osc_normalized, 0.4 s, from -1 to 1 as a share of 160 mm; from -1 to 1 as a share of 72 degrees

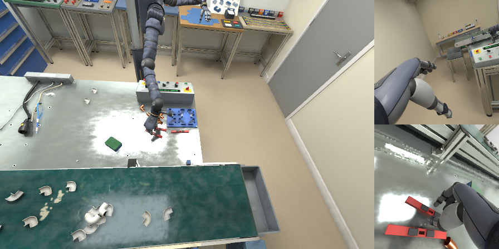R 71 -878 28, 0 0 -100, -48 -88 0, 13, tips 15 26 124, 15 65 126, 7 44 67, -10 41 60, -22 40 54. L 502 220 328, -11 -57 -82, -37 78 -50, 96, tips 15 12 123, 21 -106 124, 4 -106 125, -13 -107 122, -28 -104 102. Base. Camera 159 -1457 1011, 14 55 -83, 99 -6 13

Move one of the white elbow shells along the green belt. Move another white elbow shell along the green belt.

[0.002, -0.004, 0.196, 0.000, 0.000, 0.000, 0.65, 0.000, 0.000, 0.000, -0.002, -0.004, -0.006, 0.000, -0.008, 0.017, 0.000, -0.009, 0.018, -0.001, -0.001, 0.009, 0.000, 0.000, 0.000, 0.000, 0.000, 0.000, -1.00, 0.000, 0.000, 0.000, 0.000, 0.000, 0.000, 0.000, 0.000, 0.000, 0.000, 0.000, 0.000, 0.000, 0.000, 0.000, 0.000, 0.000, 0.000]
